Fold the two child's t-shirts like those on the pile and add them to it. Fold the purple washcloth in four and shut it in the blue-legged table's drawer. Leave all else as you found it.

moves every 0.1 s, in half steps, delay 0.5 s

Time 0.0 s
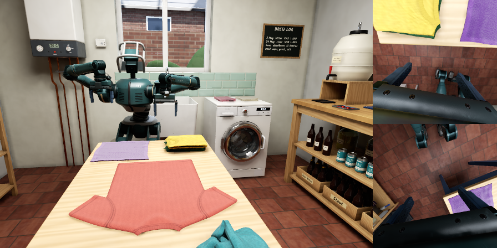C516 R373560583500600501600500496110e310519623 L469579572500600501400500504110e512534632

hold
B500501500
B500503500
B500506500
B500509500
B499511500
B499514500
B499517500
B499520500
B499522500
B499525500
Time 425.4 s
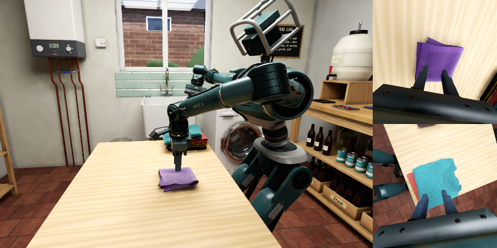C516 R506562540479594471403478498034e543523626 L491595436498599513485487598033e542513380

L495520535478500499500
L497524523482500497500
L497534515487500498500e474508543
L499544510
L499542503
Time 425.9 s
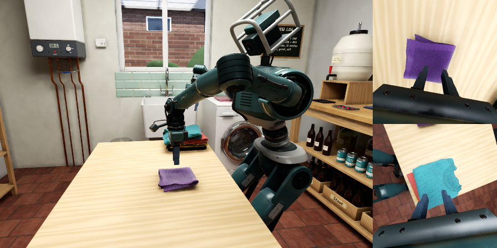C516 R506562540479594471403478498034e543523626 L489597448502599489485511598034e526509398

L500534500500500500500
L500524500
L501518502
L500510500
hold
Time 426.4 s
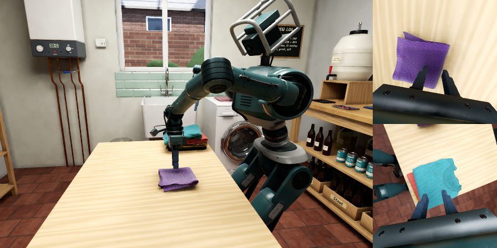C516 R506562540479594471403478498034e543523626 L488606452503598480485520597036e519513408

hold
L501502497500500500490
L501502497500500500490
L500502496500500500490
L501502497502500499490
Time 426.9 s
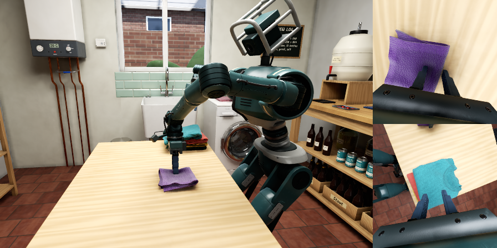C516 R506562540479594471403478498034e543523626 L488610452503598479486521597037e518515409

L501504495
L501504495500500500491
L501506495499500498491
L501506495
L500508493
L502508492500500500494
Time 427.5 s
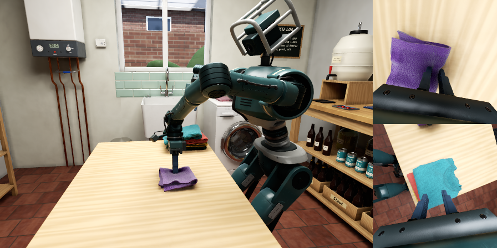C516 R506562540479594471403478498034e543523626 L488610452503598480486520597018e519515408

L502508492500500500494e503512489
L500508493500500500495e502510492
L501508495500500500495
L502508496500500500495
L501508497
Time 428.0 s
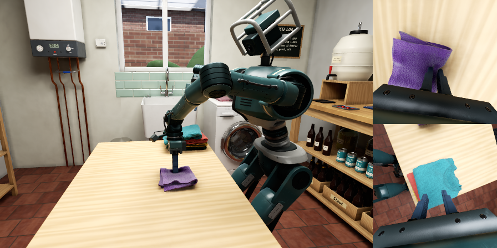C516 R506562540479594471403478498034e543523626 L489609451503598479486521597010e519515408

hold
hold
hold
hold
hold
hold
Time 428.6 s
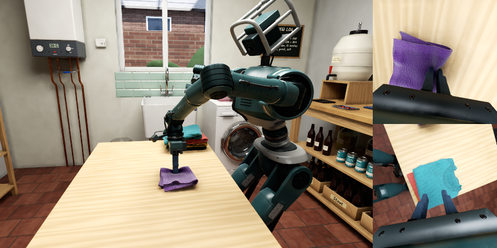C516 R506562540479594471403478498034e543523626 L489609450503598479486521597009e519516407

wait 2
L501500497
L501492495
L501484495
L501476497
L501470497
L500466496
L501464495
L500460493502500499500
L502456492504500500500
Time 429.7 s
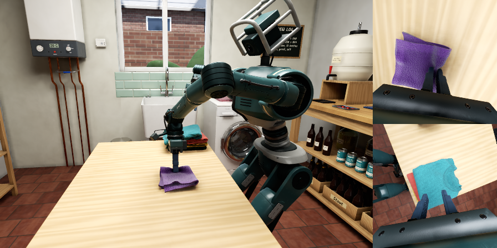C516 R506562540479594471403478498034e543523626 L489607450503598480486521597009e520515406

L503452489507500500500
L505450485507500500500e528472472
L505448485507500500500
L505446488507500500500
L504446491508500502500
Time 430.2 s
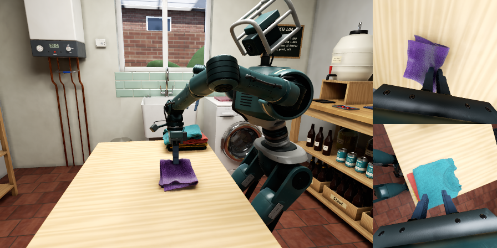C516 R506562540479594471403478498034e543523626 L489597448503598481486520597009e523510403

L504446495508500502500
L504448500507500500500
L503448501506498499500
L503448501507500500500e520478491
L504450500507500500500
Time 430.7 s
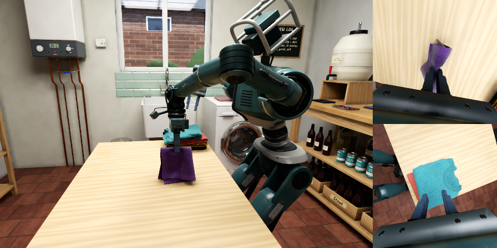C516 R506562540479594471403478498034e543523626 L490582445502599488486512598009e532503394

L504454500505500501500
L503458501504500500500
L503460501504500500500
L503464501504500500500
L503468501504500502500
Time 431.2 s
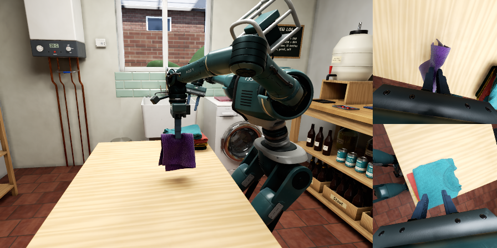C516 R506562540479594471403478498034e543523626 L491569444501600494486506599009e536499391

L503472501503500501500
L503478501503500501500
L500488500
hold
hold
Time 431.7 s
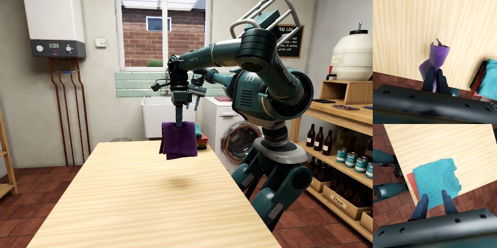C516 R506562540479594471403478498034e543522626 L492557445500600498486501599009e541496389

L500500500502500499500
hold
hold
hold
hold
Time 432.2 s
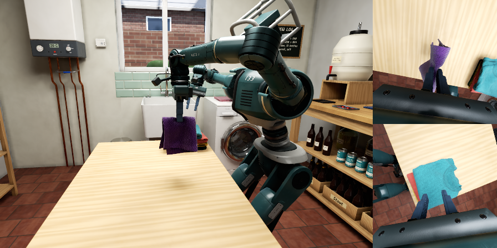C516 R506562540479594471403478498034e543522626 L493554445500600500486500599009e542495388

hold
hold
hold
hold
hold
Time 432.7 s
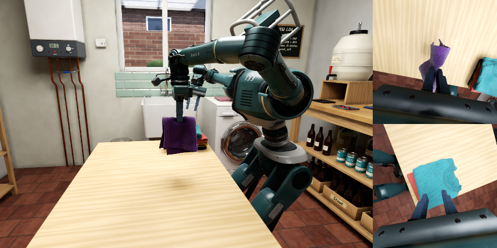C516 R506562540479594471403478498034e543522626 L493554445500600500486500599009e542495388

hold
hold
hold
B496501500
B488503500
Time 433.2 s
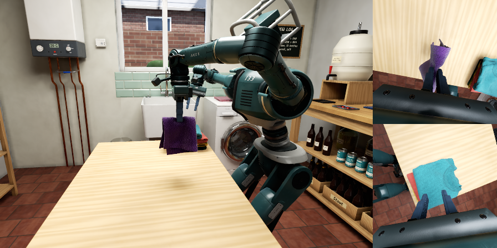C516 R506562540479594471403478498034e543522626 L493554445500600500486500599009e542495388

B478505500
B468507500
B459509500
B452511500
B446513500
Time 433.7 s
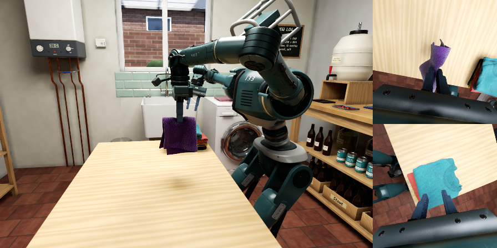C516 R507562540480594471402478498034e543522626 L493555444500600500486500599009e542495388

B440514500
B436515500
B433516500
B433516500
B433516500
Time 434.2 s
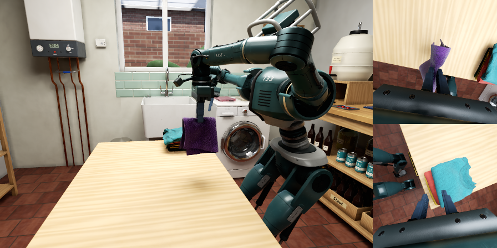C516 R531562538480594471402478498034e568522624 L517555443500600500486500599009e566495386

B436515500
B438514500
B444513500
B450512500
B457510500
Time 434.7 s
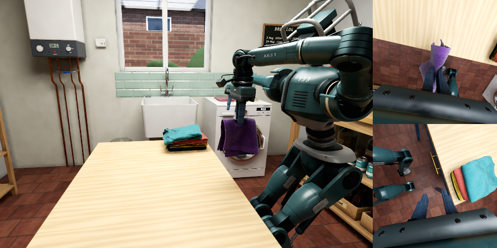C516 R564562535479594471403478498034e597522621 L550554440500600500486500599009e596495384

B465508500
B475506500
B484504500
hold
hold
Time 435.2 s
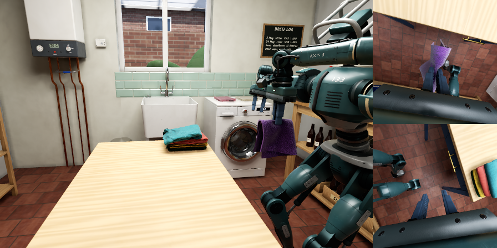C516 R595562533479594471403478498034e629522619 L582554437500600500486500599009e628495381

hold
hold
hold
hold
hold
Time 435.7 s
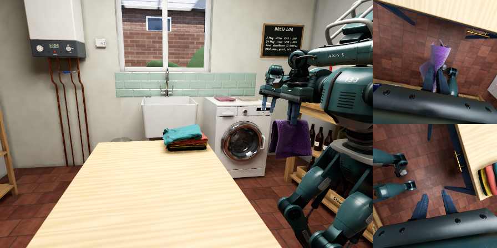C516 R605562532479594471403478498034e642522618 L592554436500600500486500599009e641495380

R500508500e500508500 L500508500e500508500
R500524500e500524500 L500524500e500524500
R500540500e500538500 L500540500e500540500
R500550500e500546500 L500550500e499546498
R500550500e501544502 L500550500e499546498
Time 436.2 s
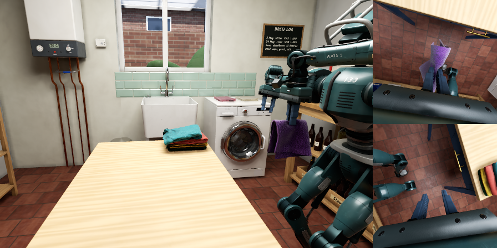C516 R605562532479594471403478498034e641522618 L591554436500600500486500599009e640495380

R500548500e501542502 L500546500e499544498
R500540500e500540500 L500540500e500540500
R500536500e500540500 L500536500e501538502
R500528500e499538498 L500528500e504536502
Re499522498 Le503522501
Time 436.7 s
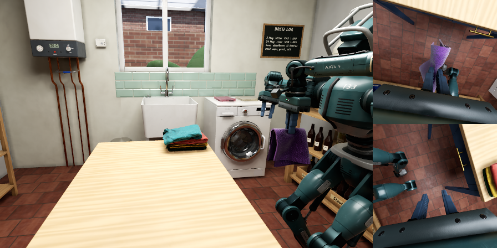C516 R605571532479594471403478498034e642530618 L591564436500600500486500599009e640502380

hold
hold
hold
hold
L500502500
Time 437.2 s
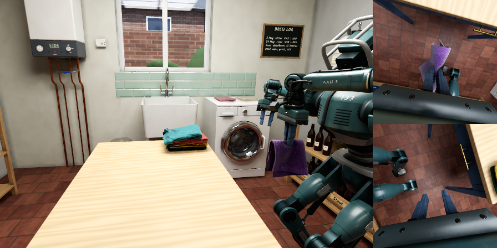C516 R605581532479594471403478498034e642540618 L591573436500600500486500599009e640513380

hold
hold
hold
hold
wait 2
R486506499499498503503
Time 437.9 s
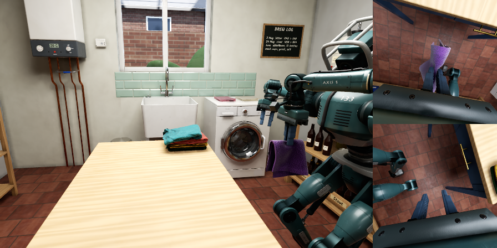C516 R605581532479594471403478498034e641541618 L591573436500600500486500599009e640514380

R470514496499496505500
R460520495500494507500
R457524493501492509500
R451528491502492511500
R447532489500492512503
R444536486499490514500
R444540486497490515500
R443548485496492521500
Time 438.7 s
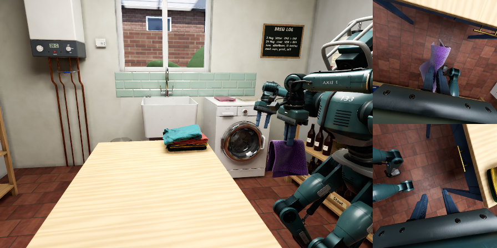C516 R597584531476592470404473494037e639542617 L591573436500600500486500599009e640514380

R442558480494496526500
R446564474491498528500
R447570468490498531500
R449572465491496533500e467532480
R456568463490496531500
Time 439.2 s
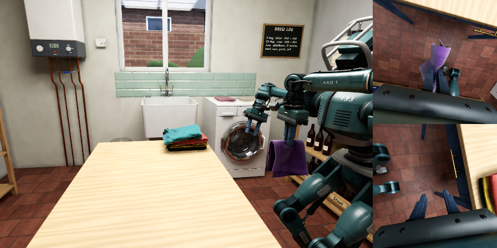C516 R582595527466588466409460486040e633544614 L591573436500600500486500599009e640514380

R460558463489494532500
R466546464489494529500
R476528466491494524500e502572487
R484516477494496517500e527590494
R487512489496498514500e542594497
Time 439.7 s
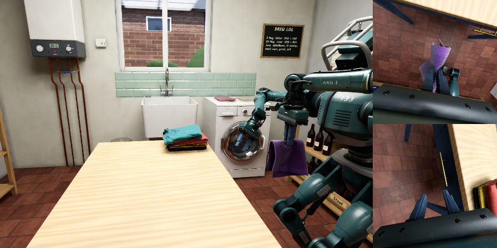C516 R567613519445573459424436488040e625553609 L591573436500600500486500599009e640514380

R488510486497496511500e545596490
R487512489497496511500e552600482
R482516489495498515500e566614466
R478520485493496520500e574620448
R476522482493496525500e569606439
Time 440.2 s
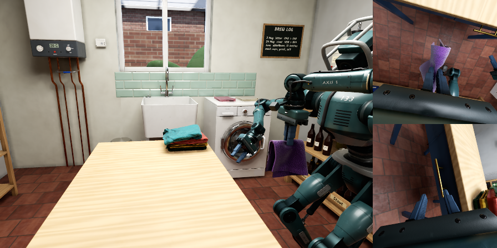C516 R561621511434557452439421490040e627573605 L591573436500600500486500599009e640514380

R477520481493496525500e556582440
R481516479494496522500e540558449
R485512478493496520500e527538459
R490508483494496517500e519526468
R492506486496496514500e512518477
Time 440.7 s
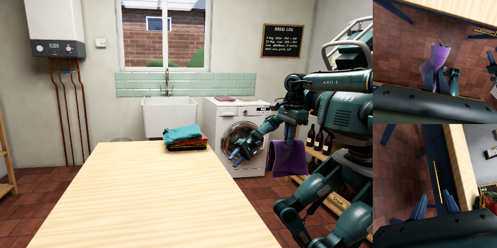C516 R556626507429545446452413492040e643602595 L591573436500600500486500599009e640514380

R494504490496498509500e505512485
hold
hold
hold
R492502493
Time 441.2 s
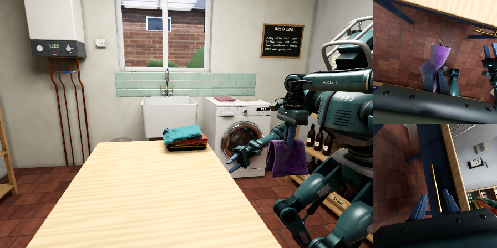C516 R552629503424529441467406495040e650612585 L591573436500600500486500599009e640514380

R480506486501500502495
R472508479e482512469
R468510477500500500497e482514462
R465510476e479512459
R465512476e478510462
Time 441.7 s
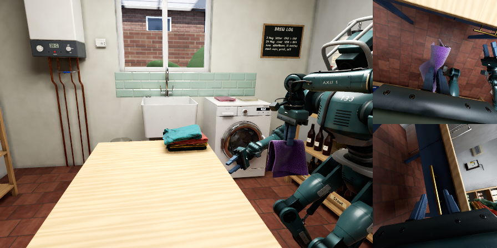C516 R552630502424527441469405496040e650612584 L591573436500600500486500599009e640514380

R471510478e481508467
R478508482e485504474
R489504493
R496502498500500500497
R500500500500500500497
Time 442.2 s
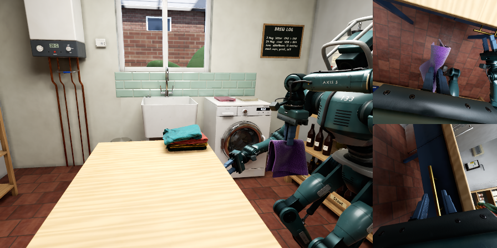C516 R543633496424527441469405496032e644615574 L591573436500600500486500599009e640514380

R500500500500500500471
hold
hold
hold
hold
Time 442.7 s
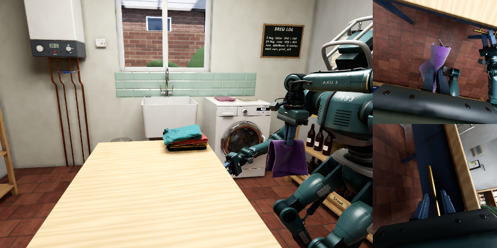C516 R540634493424527441469405496029e642616571 L591573436500600500486500599009e640514380

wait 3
R498498501
hold
hold
R501498502
R506498503
R514498504e519508496
R519498505e527512494
R525496504
R531496505
R534496506
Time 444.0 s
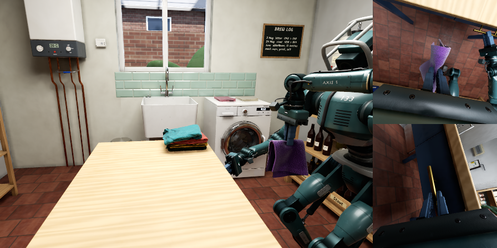C516 R540634493424527441469405496011e642616571 L591573436500600500486500599009e640514380

R532496507e536512498
R522496506e526510497
Re512504500
hold
hold
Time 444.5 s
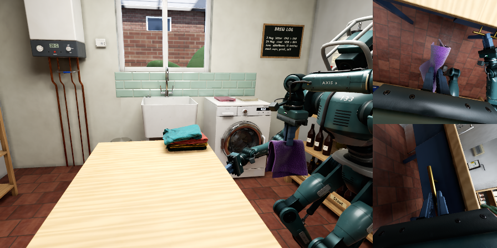C516 R544634494424527441469405496011e648618570 L591573436500600500486500599009e640514380

hold
R516496504
R526496506
R534496506e539510496
R539496507e550512490
R546496508e555510491
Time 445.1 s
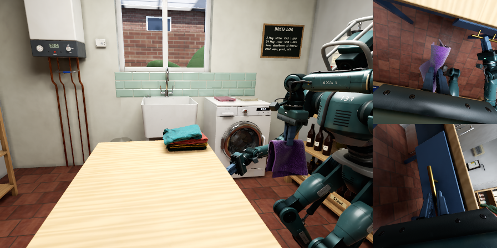C516 R547634494424527441469405496011e651620569 L591573436500600500486500599009e640514380

R552496509
R554496510e559504498
R556494509e564504495
R557494511
R559494510e563498501
